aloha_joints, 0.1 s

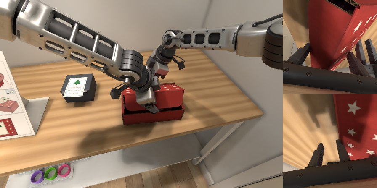R joints 90 22 -113 63 -61 54 -61, 569 -79 71, 7 37 -93, -100 -2 -8, 33. L joints 110 5 -126 101 -100 33 12, 437 -78 109, 29 -37 -88, 95 2 30, 94. Torso joints 463. Base. Head -5 48. Camera 118 -7 484, 67 -6 -74, -9 -100 0
[1.920, 0.086, -2.202, 1.762, -1.750, 0.577, 0.208, 0.85, 1.576, 0.376, -1.977, 1.102, -1.063, 0.936, -1.069, 0.30, 0.463, 0.000, 0.000, 0.000, -0.089, 0.839]

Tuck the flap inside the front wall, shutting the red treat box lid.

[1.915, 0.084, -2.210, 1.745, -1.771, 0.569, 0.211, 0.77, 1.575, 0.375, -1.977, 1.104, -1.059, 0.943, -1.069, 0.31, 0.463, 0.000, 0.000, 0.000, -0.088, 0.839]
